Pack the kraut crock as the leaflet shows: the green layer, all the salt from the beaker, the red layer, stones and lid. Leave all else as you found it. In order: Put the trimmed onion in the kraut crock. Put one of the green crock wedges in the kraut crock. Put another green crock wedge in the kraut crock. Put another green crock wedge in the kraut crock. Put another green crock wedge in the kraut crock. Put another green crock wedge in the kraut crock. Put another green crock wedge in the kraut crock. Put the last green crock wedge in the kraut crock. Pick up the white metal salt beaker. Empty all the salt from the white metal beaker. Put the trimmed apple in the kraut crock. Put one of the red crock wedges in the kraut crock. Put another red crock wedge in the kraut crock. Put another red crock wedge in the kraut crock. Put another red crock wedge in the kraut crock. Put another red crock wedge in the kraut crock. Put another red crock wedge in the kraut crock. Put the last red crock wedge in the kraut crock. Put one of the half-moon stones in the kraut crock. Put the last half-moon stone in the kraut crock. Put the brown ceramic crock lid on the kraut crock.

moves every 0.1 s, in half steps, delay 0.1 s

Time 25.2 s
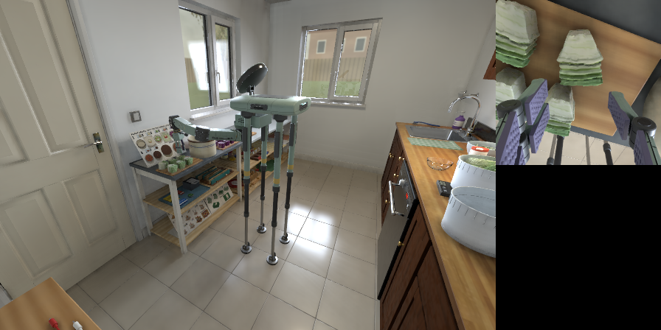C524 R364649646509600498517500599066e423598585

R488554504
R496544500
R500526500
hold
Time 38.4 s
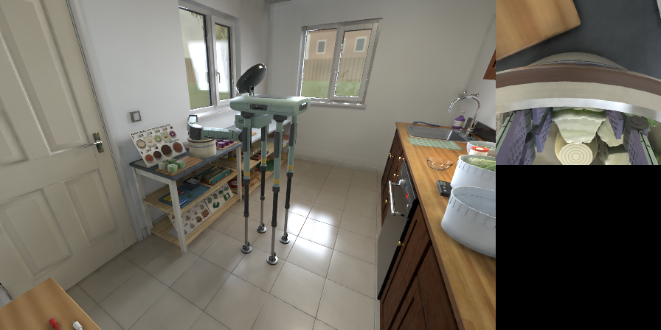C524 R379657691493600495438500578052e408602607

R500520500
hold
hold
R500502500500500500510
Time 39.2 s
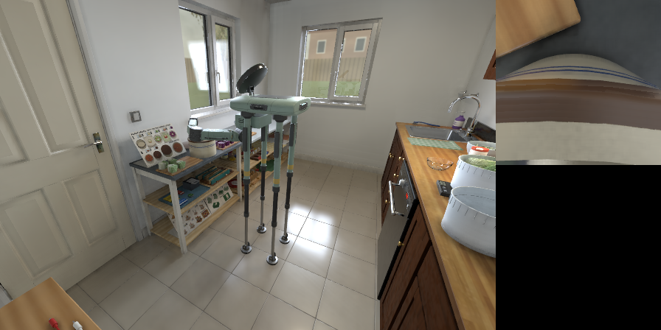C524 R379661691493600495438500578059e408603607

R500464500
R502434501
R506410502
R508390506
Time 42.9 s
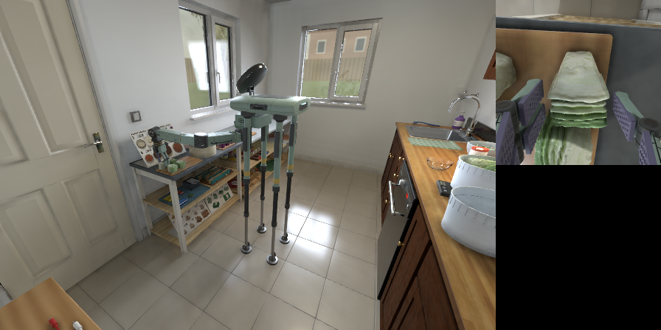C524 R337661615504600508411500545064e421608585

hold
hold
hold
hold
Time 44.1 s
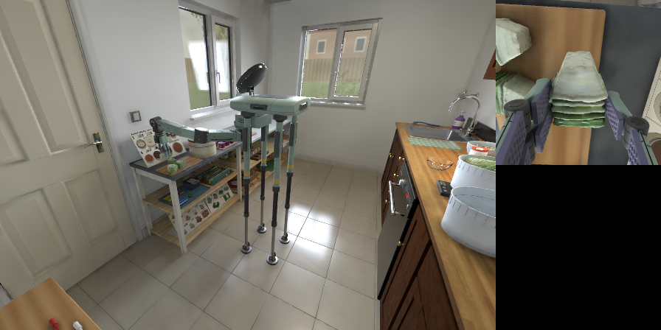C524 R343641624504600508410500545052e423598586

R559450593
R561448594501502498500
R562448597
R561450594501502498500
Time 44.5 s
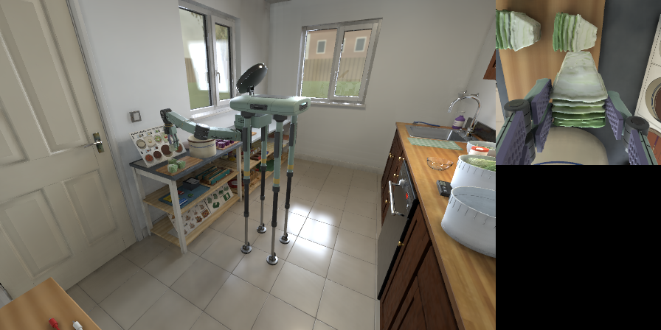C524 R356630644503600507411500546052e424592587

R560450596
R561454599501502498500
R561464599
R564478602503502499500
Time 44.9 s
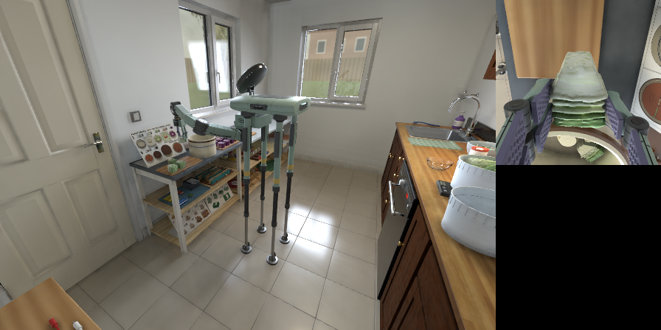C524 R369621665504600507412500547052e421585593

R566490603503502499500
R566498603501502498500
R567500605
R565500605500502500500
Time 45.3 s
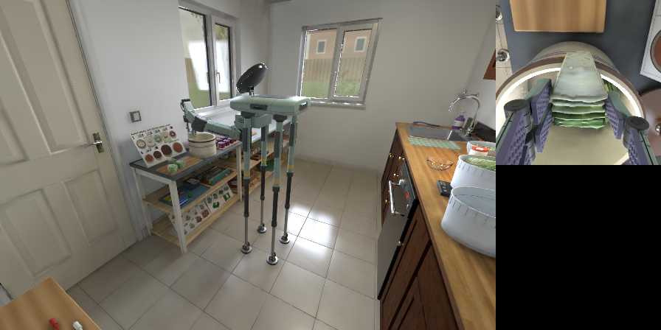C524 R384620687504600507412500548052e417582603

R565502605
R563502599
R562502597503502499500e476496570
R553500582e473512565
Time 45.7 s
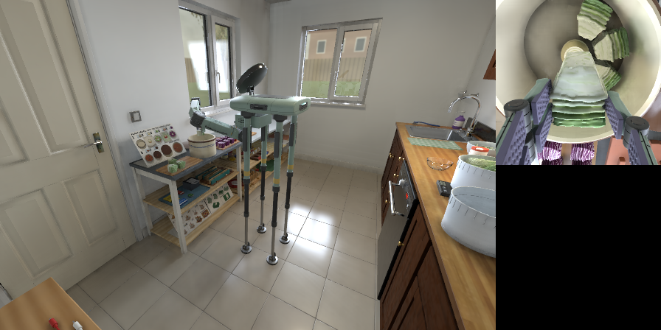C524 R398620709505600507413500549052e412579618

R538500559e481510551
R523500538
hold
R501498503
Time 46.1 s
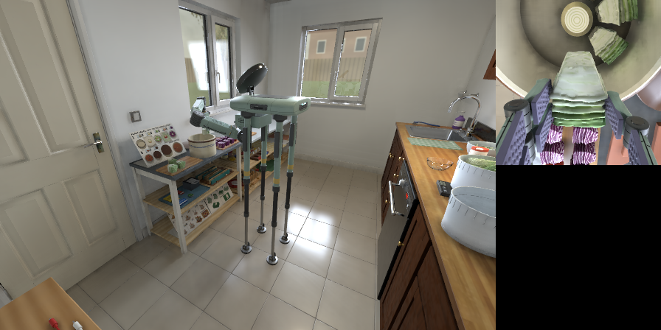C524 R403620718505600508413500549052e409580625

hold
hold
R501522503
R503548503
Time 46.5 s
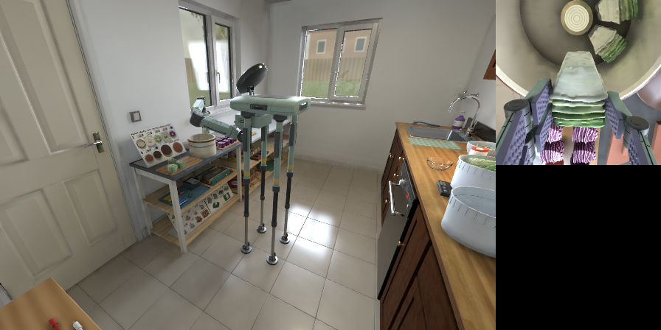C524 R403622718505600508413500549052e409580625

R504578506
R505598509
R505608509500502500500
R504608506
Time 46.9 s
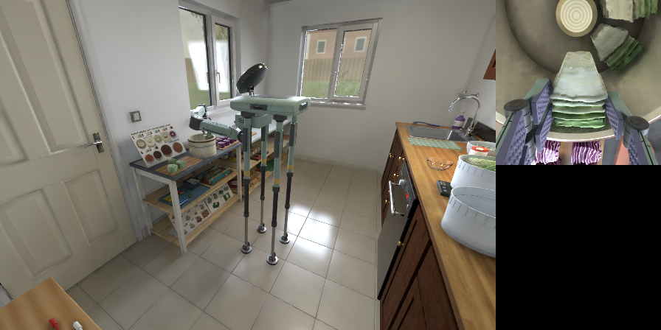C524 R404642720505600508413500550052e406589625

R503588503
R502566501
R500548500
R500536500
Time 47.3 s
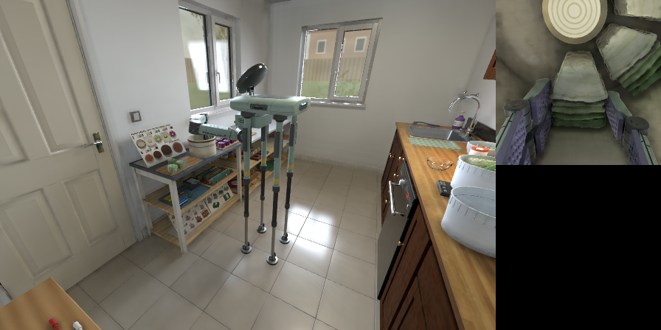C524 R405658720505600508413500550052e404596625

R500520500
hold
hold
R501500498500500500510
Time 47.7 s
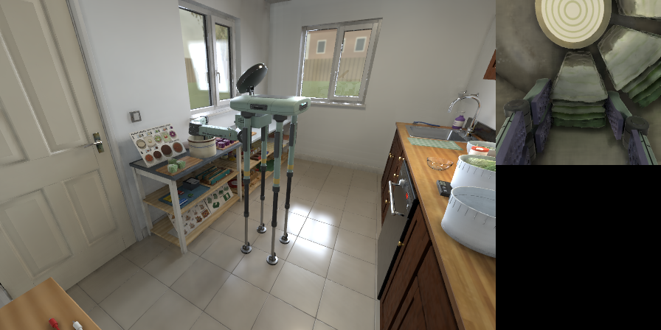C524 R405661720505600508413500550052e403598625

R501500498500500500507
hold
hold
R500496500
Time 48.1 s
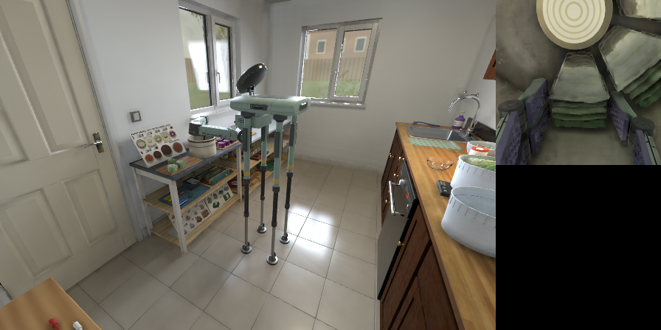C524 R405661720505600508413500550059e403598625

R500478500
R500454500
R497424497
R497402492
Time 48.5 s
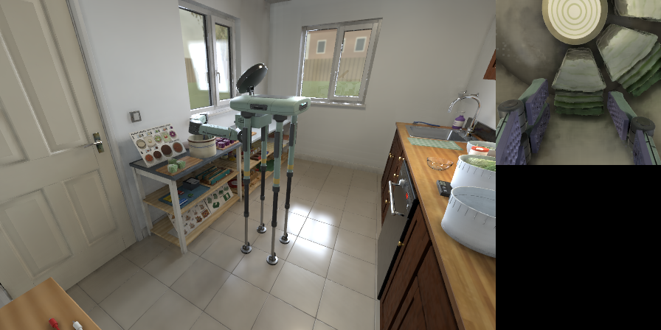C524 R405651720505600508413500550059e405593624

R493386491
R490384483500498500500
R473414456498484499500
R452442428498470499500
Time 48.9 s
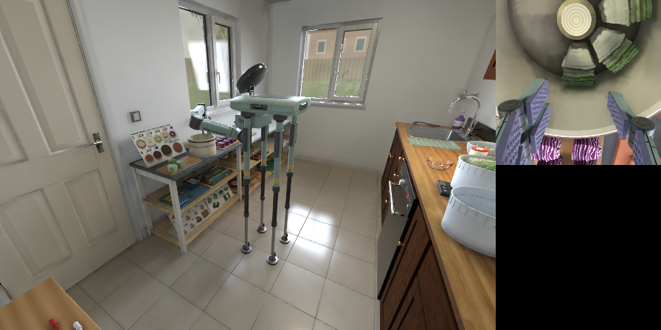C524 R402629715504600508411500546059e409583621

R439474408500460500500
R432492398500452500500
R429502395498450499500
R428504397498450499500
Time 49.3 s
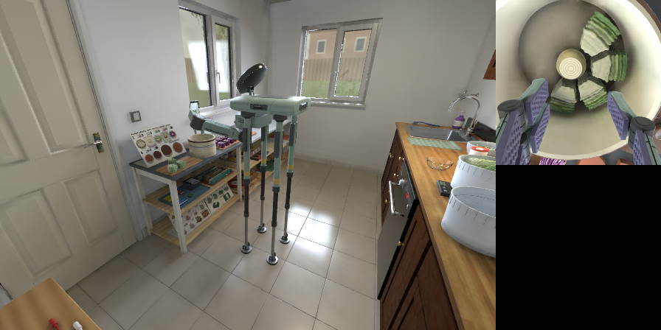C524 R387625694502600509401500514059e416582605

R432504398500452500500
R429504393499450502500
R432508398497450501500
R433514401496452500500
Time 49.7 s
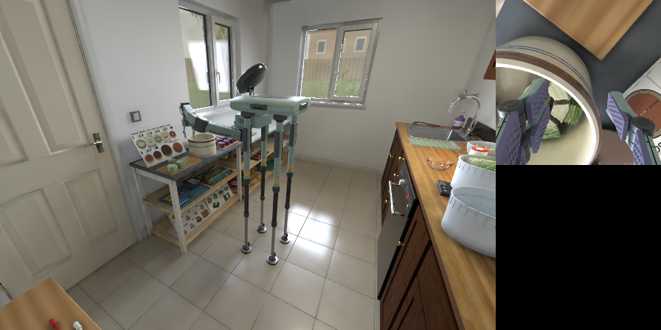C524 R372626672498600509403500478059e423583593

R432526398492450499500
R433538399489450495500
R436544404488452493500
R437548407488454493500
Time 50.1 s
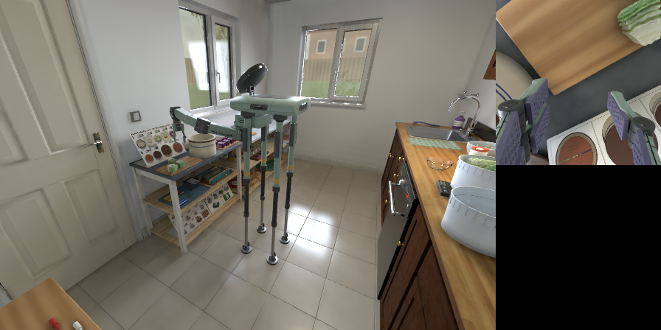C524 R358634650500600502417501444059e425585589

R439548408488454493500
R443544412488456493500
R458534435492466494500
R469524455495476496500
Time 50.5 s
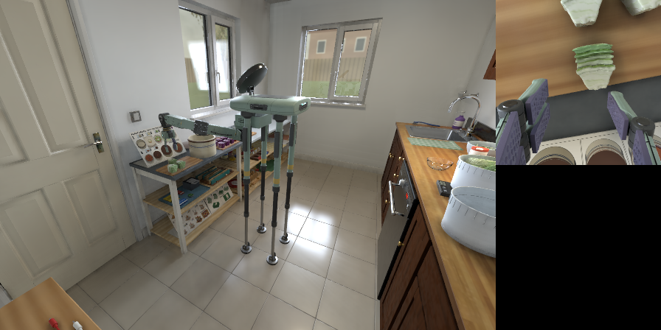C524 R346643632507600496439501421059e421588591

R485512479496488498500
hold
R499500502
hold
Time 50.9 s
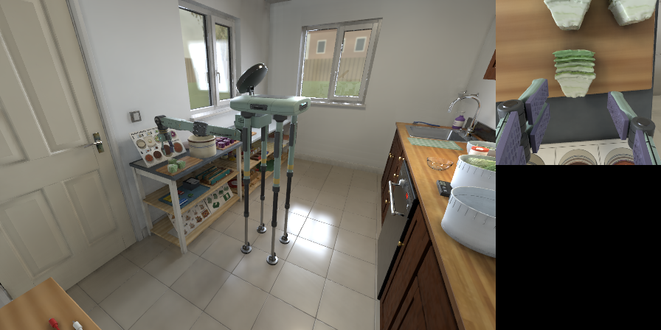C524 R344644629508600495443500418059e420589592

R502504501500500500509
R513518495
R524538488500498500500
R527552487500496500500
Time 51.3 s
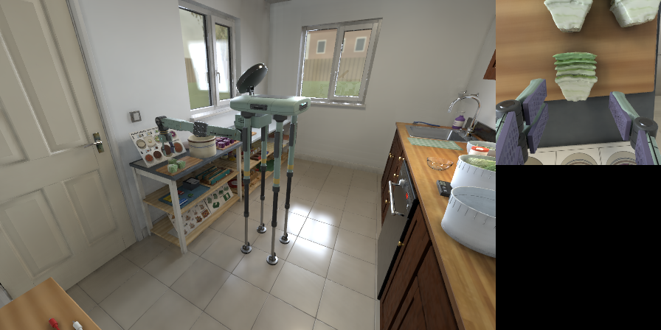C524 R347648628508600494444500417068e422591589

R521556491
R513554495
R505546498
R500526500
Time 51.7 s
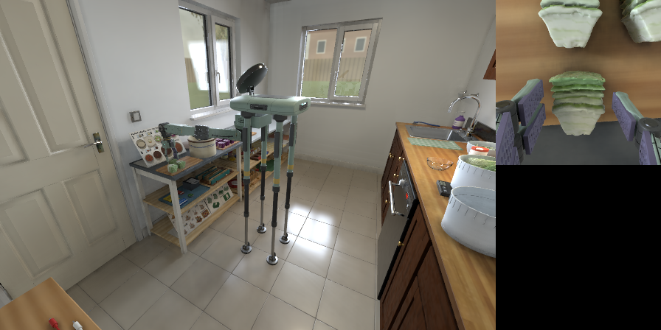C524 R350660627508600495445500417068e424595585

hold
hold
R500498500500500500472
hold
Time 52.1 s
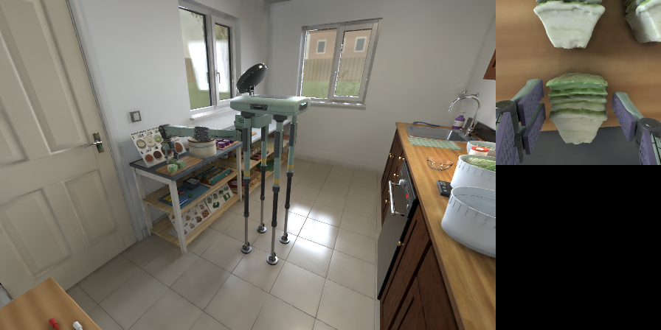C524 R350661627508600495444500417066e424596585

R500500500
hold
hold
hold
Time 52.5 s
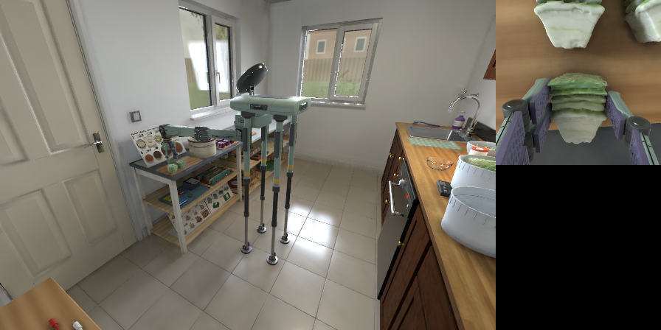C524 R350660627508600495444500417053e424596585

hold
hold
R500498500
R500476500
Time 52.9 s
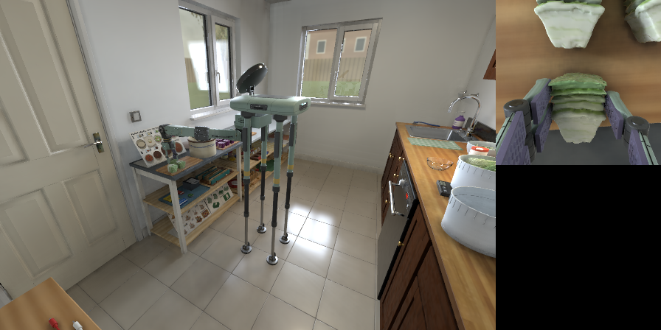C524 R350660627508600495444500417052e424596585

R501448503
R513418516500508500500
R527404535500518500500
R545408559500530500500
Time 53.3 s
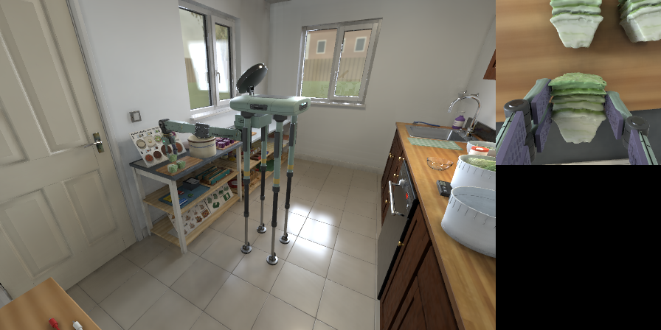C524 R353645630507600494439500421052e425588587

R559422578500540500500
R564430587500546500500
R566432588501548498500
R567434588501548498500
